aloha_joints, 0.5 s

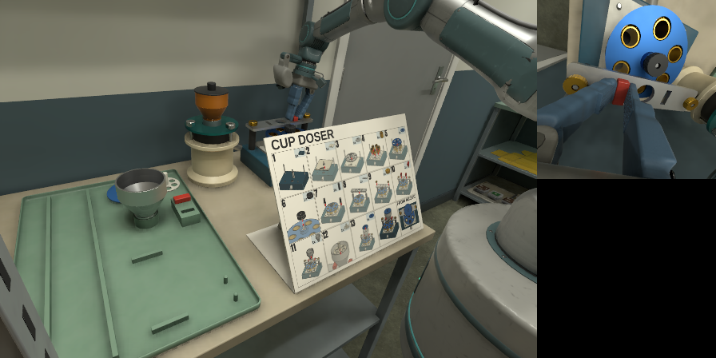R joints 9 63 49 14 71 -14, 766 -55 157, -1 23 -97, -1 97 23, 17. Torso joints 255. Base. Camera -3 557 483, 70 -50 -50, -54 -84 8
[0.151, 1.105, 0.857, 0.242, 1.231, -0.245, 0.19, 0.255, 0.000, 0.000, 0.000]

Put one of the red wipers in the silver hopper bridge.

[0.151, 1.106, 0.854, 0.242, 1.233, -0.245, 0.35, 0.255, 0.000, 0.000, 0.000]
